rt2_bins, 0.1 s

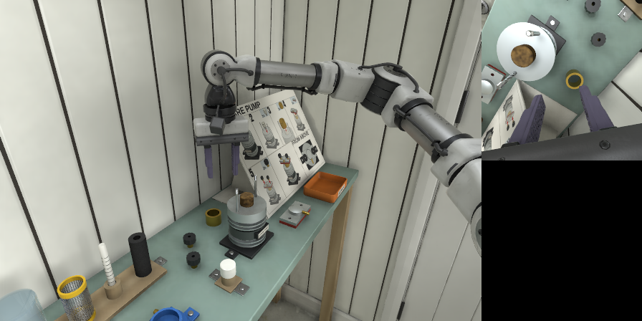R 739 108 161, 1 0 -100, 48 87 1, 46. Camera 276 469 445, 68 -61 -41, -67 -74 -2

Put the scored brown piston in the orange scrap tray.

0 114 127 135 128 128 128 148
